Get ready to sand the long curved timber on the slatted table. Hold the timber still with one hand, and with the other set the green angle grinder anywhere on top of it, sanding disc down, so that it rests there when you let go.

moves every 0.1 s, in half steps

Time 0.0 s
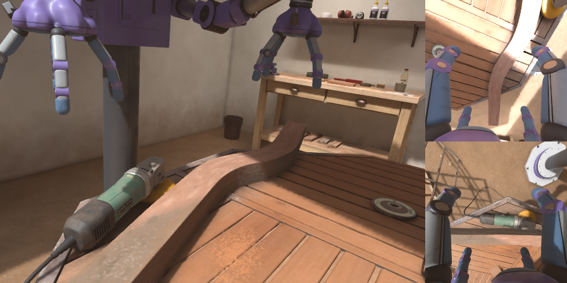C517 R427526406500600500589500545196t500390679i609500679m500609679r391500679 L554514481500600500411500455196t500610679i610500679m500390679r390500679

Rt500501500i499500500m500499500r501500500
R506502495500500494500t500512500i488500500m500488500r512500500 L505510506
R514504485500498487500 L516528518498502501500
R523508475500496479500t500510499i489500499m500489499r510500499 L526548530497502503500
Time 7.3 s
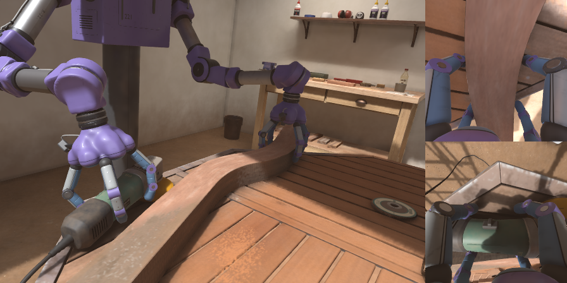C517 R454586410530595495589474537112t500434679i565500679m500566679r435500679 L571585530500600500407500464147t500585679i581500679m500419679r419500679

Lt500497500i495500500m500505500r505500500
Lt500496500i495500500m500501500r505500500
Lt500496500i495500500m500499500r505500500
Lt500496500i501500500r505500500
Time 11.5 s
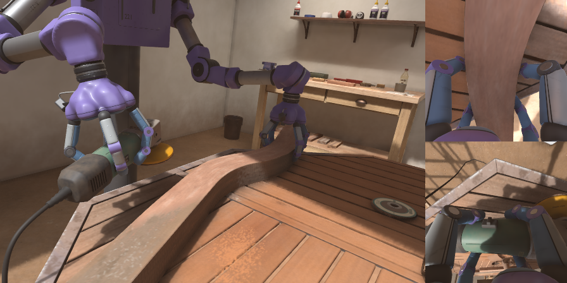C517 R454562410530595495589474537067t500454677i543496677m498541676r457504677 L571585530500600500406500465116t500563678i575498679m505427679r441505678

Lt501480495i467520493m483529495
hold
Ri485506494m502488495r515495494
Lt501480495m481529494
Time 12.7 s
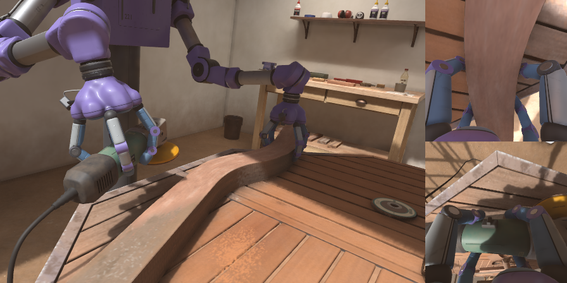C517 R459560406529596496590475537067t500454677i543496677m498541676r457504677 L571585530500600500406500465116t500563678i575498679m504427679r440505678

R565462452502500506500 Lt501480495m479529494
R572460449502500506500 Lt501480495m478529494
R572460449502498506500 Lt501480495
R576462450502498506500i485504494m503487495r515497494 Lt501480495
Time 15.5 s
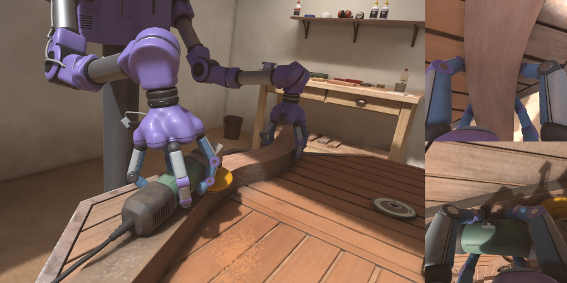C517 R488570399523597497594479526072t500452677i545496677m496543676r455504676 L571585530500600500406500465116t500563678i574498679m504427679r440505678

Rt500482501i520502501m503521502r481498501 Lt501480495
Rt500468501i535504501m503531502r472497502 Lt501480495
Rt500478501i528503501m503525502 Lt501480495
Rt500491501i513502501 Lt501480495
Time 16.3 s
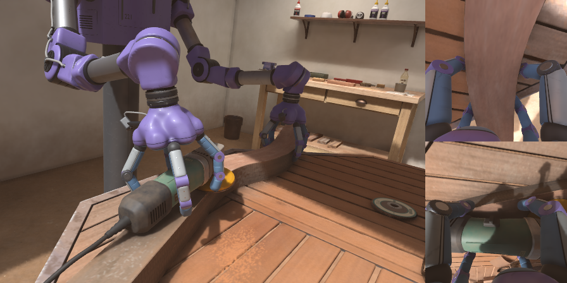C517 R488570399523597498594479526130t500425679i575500679m500574679r426500678 L571585530500600500406500465116t500563678i574498679m504427679r440505678

Lt501480495
R500496500 Lt501480495
R499496498 Lt501480495
R497494500 Lt501480495
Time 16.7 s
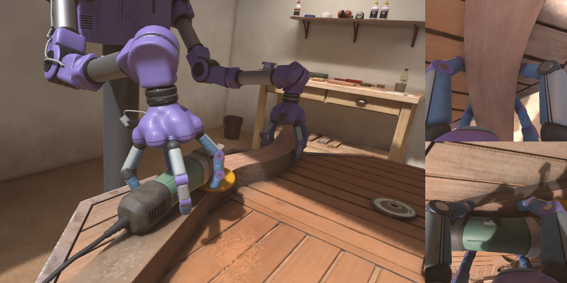C517 R488569399523597498594479526130t500425679i575500679m500574679r426500678 L571585530500600500406500465116t500563678i574498679m504427679r440505678

R498492501 Lt501480495
R498490501 Lt501480495
R500492500 Lt501480495
R499496498 Lt501480495
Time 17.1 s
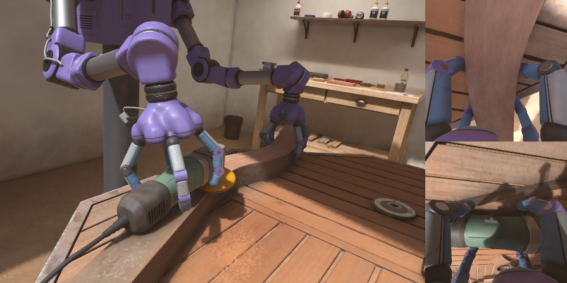C517 R487567399523597498594479526130t500425679i575500679m500574679r426500678 L571585530500600500406500465116t500563678i574498679m504427679r440505678

Lt501480495
Lt501480495
Lt501480495
R500498500t500495500i504500500m500505500r495500500 Lt501484497i471514496m485525496r522484495
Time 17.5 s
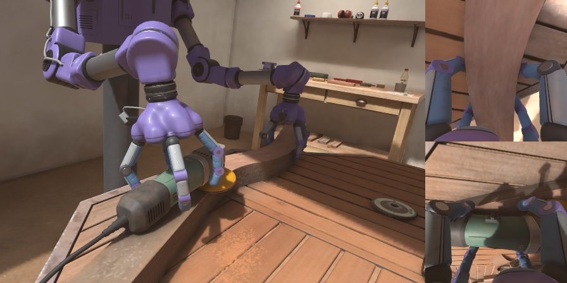C517 R487567399523597498594479526130t500425679i575500679m500575679r426500678 L571585530500600500406500465116t500563678i574498679m504427679r440505678

R498486501t500484500i516500500m500517500r483500500 Lt501494499i490504500m496509500r508496499
R494470502t500482500i519500500m500519500r480500500 Lt500501500i501500500m500499500r499500500
R491454502t500486500 Lt500503500i503500500m499497500r497499500
R490444501 L501498502t500504500i504501500m499495500r495498500
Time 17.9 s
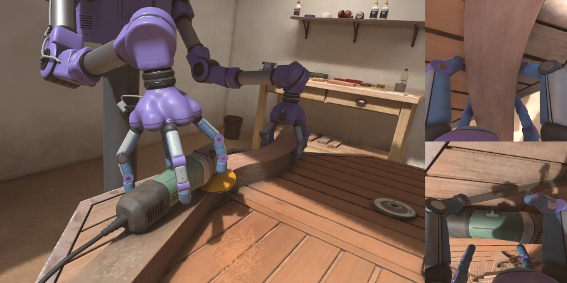C517 R486560399523597497594479526168t500406679i593500679m500593679r406500679 L571585530500600500406500465122t500566678i578497679m505425679r438506678

R494432500t500497500 L500486500t500518500i514502500m496484500r477496500
R499424498t500500499 L499472498t500533499i526502499m495472499r461495499
R500424500 L500450497t500528500i524502500m496475500r465496500
R500430500 L500434500t500515500i512501500m498489500r482498500
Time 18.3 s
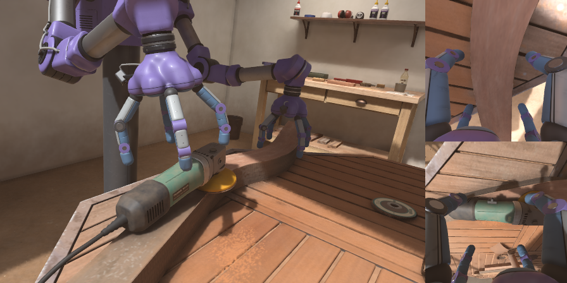C517 R485544399523597497594479526169t500405678i594500679m500594679r405500679 L571577530500600500407500464182t500598679i603500679m500397679r400501679

R500442500 L500418500t500506500i499501500m500501500r496499500
R500454500 L500414500m500504500
R500476500 L502422499t500499500
L500440500t500499500
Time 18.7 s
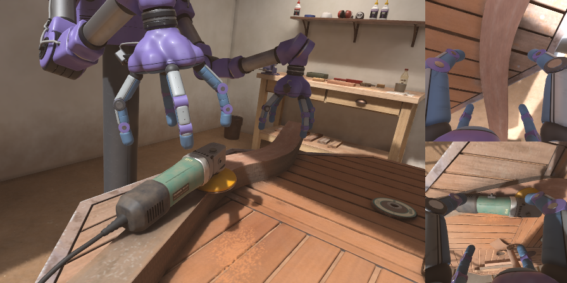C517 R485536399523597497594479526169t500405678i594500679m500594679r405500679 L571560530500600500407500464180t500600679i600500679m500401679r400501679

R500500500 L500466500t500499500
R500500500
hold
hold
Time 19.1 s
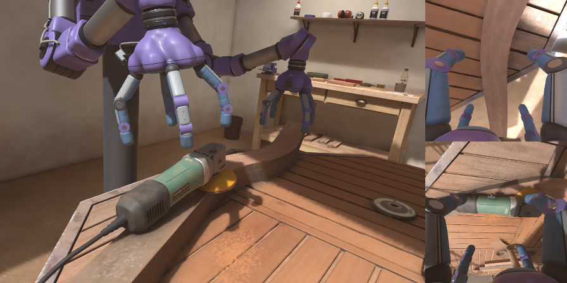C517 R485536399523597498594479526169t500405678i594500679m500594679r405500679 L571557530500600500407500464180t500600679i600500679m500401679r400500679

hold
hold
hold
hold
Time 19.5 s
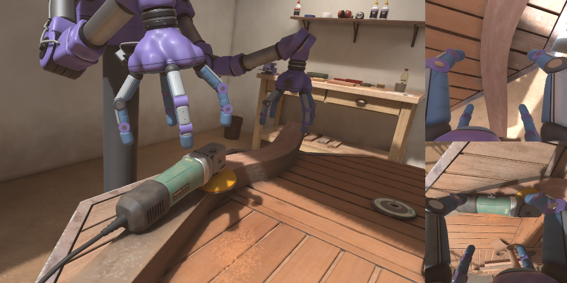C517 R485536399523597498594479526169t500405678i594500679m500594679r405500679 L571557530500600500407500464180t500600679i600500679m500401679r400500679

hold
hold
hold
hold
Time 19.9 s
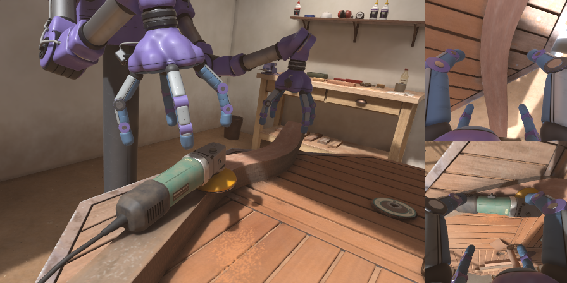C517 R485536399523597498594479526169t500405678i594500679m500594679r405500679 L571557530500600500407500464180t500600679i600500679m500401679r400500679

done
